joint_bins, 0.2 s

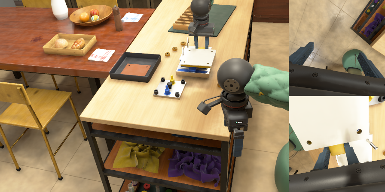R joints 132 37 -123 113 -62 74 -8, 681 -128 165, 0 0 -100, 94 -33 0, 35. L joints 142 69 -126 98 108 -100 26, 692 559 261, 0 0 -100, 0 -100 0, 110. Torso joints 461. Base. Camera 859 1207 927, 8 -80 -60, -99 0 -13

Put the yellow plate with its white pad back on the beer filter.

131 136 127 129 128 132 123 59 128 128 128 128 128 128 128 255 129 128 128 128
